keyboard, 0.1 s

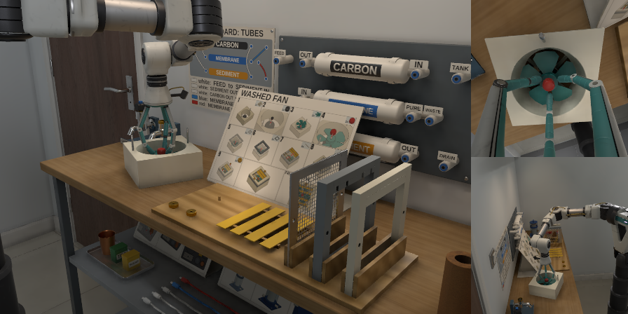R -235 436 1354, 0 100 0, -17 0 -99, 41, tips 0 -26 200, 23 14 200, -23 13 200. Base. Camera 513, 0 32 95, 100 1 0

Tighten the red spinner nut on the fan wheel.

> q4
